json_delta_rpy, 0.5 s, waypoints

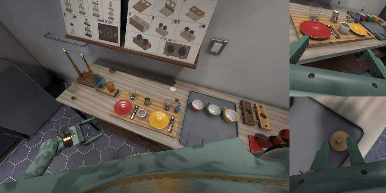R 83 -476 79, 17 -63 -76, -97 -26 0, 34. L 344 216 119, 41 -89 -19, -89 -43 12, 110. Base. Camera 89 -13 725, 56 -10 -82, -17 -98 0

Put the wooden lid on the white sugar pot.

{"right": {"position": {"x": 6.5, "y": -24.3, "z": -47.3}, "rotation": {"roll": -0.5, "pitch": 0.2, "yaw": 0.0}}, "base": {"forward": 0.1, "left": -0.1, "turn_left": 0.0}}
